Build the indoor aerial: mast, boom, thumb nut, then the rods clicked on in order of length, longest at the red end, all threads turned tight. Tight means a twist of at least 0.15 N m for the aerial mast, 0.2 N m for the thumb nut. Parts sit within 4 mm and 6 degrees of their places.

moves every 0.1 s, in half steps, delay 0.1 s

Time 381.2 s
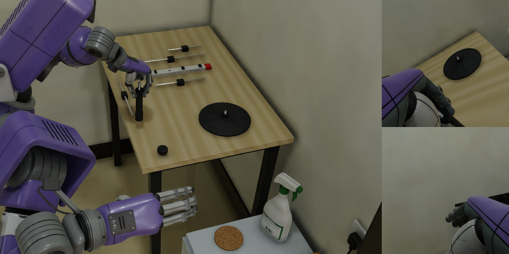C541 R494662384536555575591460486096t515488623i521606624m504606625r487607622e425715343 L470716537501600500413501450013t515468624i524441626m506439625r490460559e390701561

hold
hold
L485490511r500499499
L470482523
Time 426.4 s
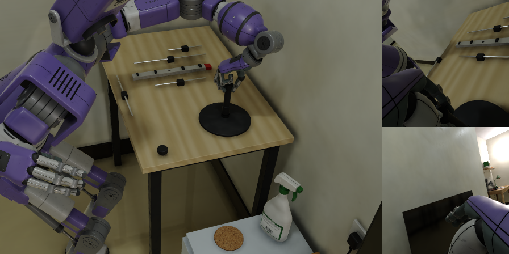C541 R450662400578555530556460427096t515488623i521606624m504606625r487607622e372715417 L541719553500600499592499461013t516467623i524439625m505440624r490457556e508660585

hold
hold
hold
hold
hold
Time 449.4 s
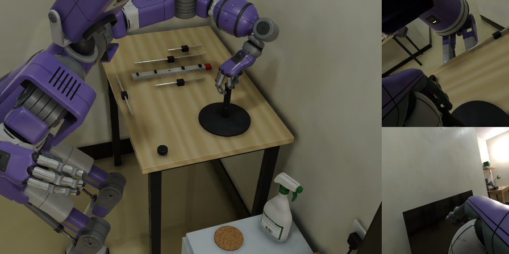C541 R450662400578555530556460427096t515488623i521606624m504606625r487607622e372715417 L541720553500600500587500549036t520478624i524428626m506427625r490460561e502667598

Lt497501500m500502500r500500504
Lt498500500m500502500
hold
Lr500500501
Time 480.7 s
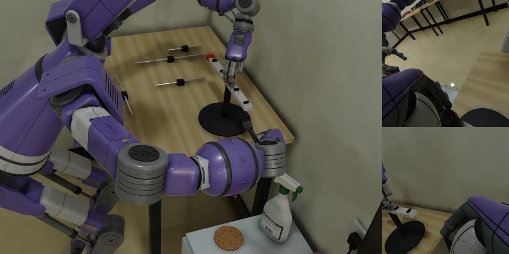C541 R550705472458567561582500557040t515520625i521574626m504574625r488575622e485662398 L541707553500600501504499600035t516478625i524428625m507428626r490459565e482654612

L500498500498396500500
L498498500499402498500
L499498498499410498500
L499498498498418500500e473462502
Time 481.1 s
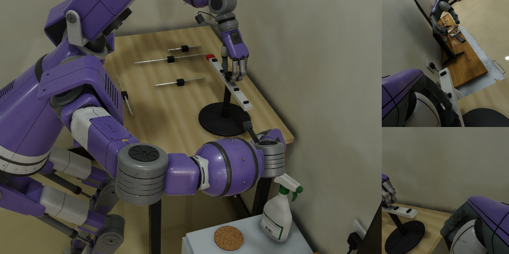C541 R550705472458567561582500557040t515520625i521574626m504574625r488575622e485662398 L541706553500600501443499582035t516478625i524428626m506428625r490460566e472649618

L500500498498422500500e488480499
L500500500500422500500e500496498
L500500500500418500500e518514494
L502500500500410500500e534524488
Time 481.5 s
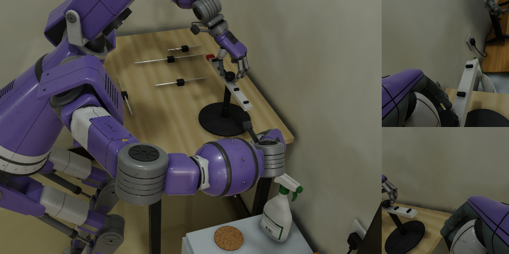C541 R550705472458567561582500557040t515520625i521574626m504574625r488575622e485662398 L540706553499600500405499530035t516478625i524428626m506428625r490460566e470645618

L502498500500402498500e552526474
L502500499500394498500
L502500499500390500500
L500500498500390500500
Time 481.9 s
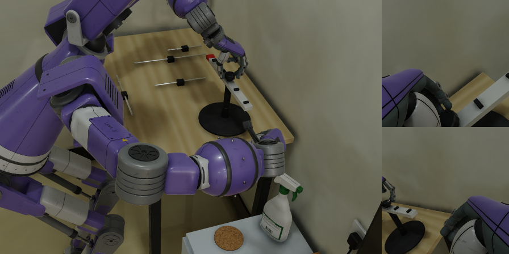C541 R550705472458567561582500557040t515520625i521574626m504574625r488575622e485662398 L541706553500600499407500464035t516478625i524428626m506428625r490460566e479647612

L500500500502392500500e560482414
L500500500501388502500e553480410
L500500500501390502500
L498502500501390502500e536490420
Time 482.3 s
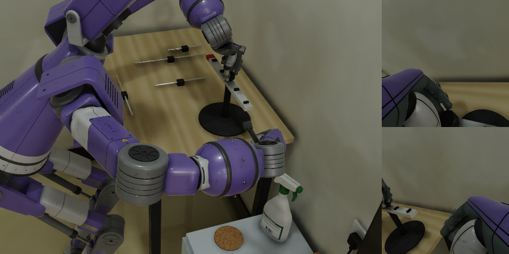C541 R550705472458567561582500557040t515520625i521574626m504574625r488575622e485662398 L541706553500600499461500408035t516478625i524428626m506428625r490460566e491643595

L498502500500418500500
L500498498500464498500
L500500500
hold
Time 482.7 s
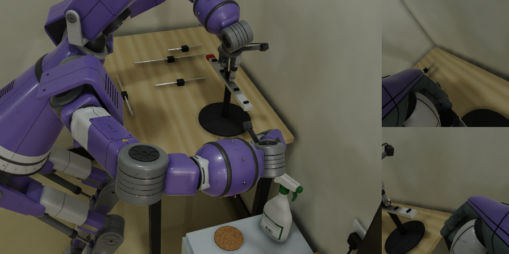C541 R550705472458567561582500557040t515520625i521574626m504574625r488575622e485662398 L540706553500600500508500400035t516478625i524428626m506428625r490460566e496643584

Lt499499500i500501500
Lt499495500i500506500m500504500
L501502502
Lt500495500i500506500m500504500
L500500500500502500500t501500500i500501500m500504501
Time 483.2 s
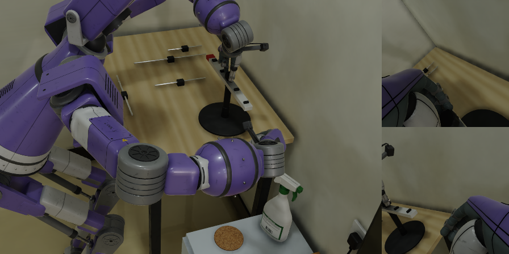C541 R550705472458567561582500557040t515520625i521574626m504574625r488575622e485662398 L541706553500600500508500400028t514475625i524433626m506432625r490460566e496643584

L500500500m500504500
L500502500500502500500t500497499i500503499m500500499
L500502500500530500500t501487497i499507498m500503498r500500499e489488512
L500500500500574500500t502478494i498511497m500507497r500500497
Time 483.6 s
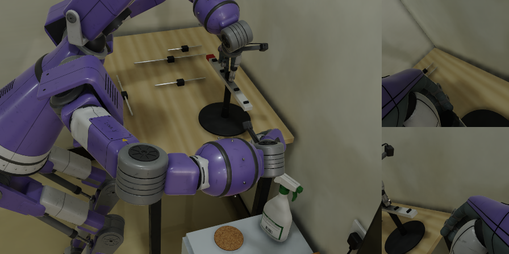C541 R550705472458567561582500557040t515520625i521574626m504574625r488575622e485662398 L541706553500600500498500400026t515475624i524434625m506433625r490460566e495642585

L500500500500602500500t502474492i498514496m500511496
L500500500500610500500r500500497
L500500500500608500500r500500497e453524589
L500500500500608500500e450548597
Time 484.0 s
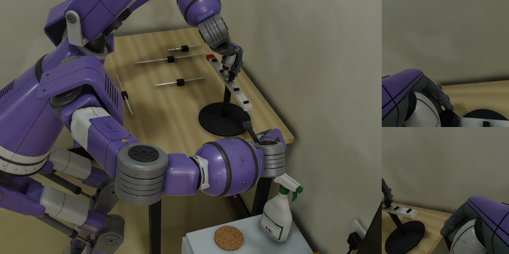C541 R550705472458567561582500557040t515520625i521574626m504574625r488575622e485662398 L541706553500600500435500424024t516473624i524435625m506434625r490460562e489641596

L501500502500610500500r500500497
L500500502500608500500
L500500500500606500500t501475492r500499497
L500500500500600500500e452528546
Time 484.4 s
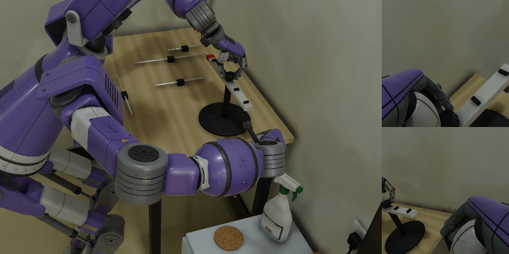C541 R550705472458567561582500557040t515520625i521574626m504574625r488575622e485662398 L541707553500600501400500506024t516473624i524435625m506435625r490460558e475653618

L501500502498594501500
L501500502498590501500r500499499
L502500500500588500500
L502498500500592500500e523548497
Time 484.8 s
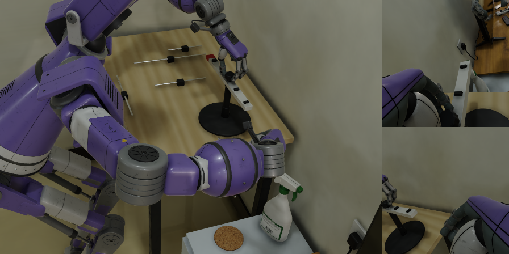C541 R550705472458567561582500557040t515520625i521574626m504574625r488575622e485662398 L541707553500600501422500562024t516473624i524435626m506434625r490458557e470657622

L502498500500596502500t500476492r500499499e539558483
L502500500499600504500
L502500500499606504500
L500500500500610502500
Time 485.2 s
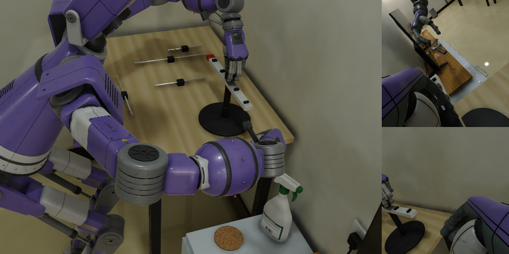C541 R550705472458567561582500557040t515520625i521574626m504574625r488575622e485662398 L541707553501600501493499600024t516473624i525434626m506434625r490457556e481668616

L500500500500612502500e574502423
L500500500500614502500e575486411
L500498498501610502500
L500498498501604502500e555484409
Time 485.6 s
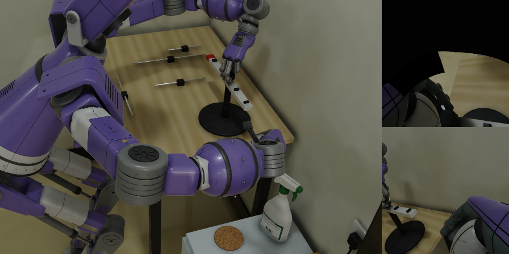C541 R550705472458567561582500557040t515520625i521574626m504574625r488575622e485662398 L541707554501600499561500580024t515472624i525434626m506434625r490457556e492668604

L500498498501596502500e538464419
L499498498504590501500e524430426
L499498498504594501500e516412417
L500498500502594500500e505424429
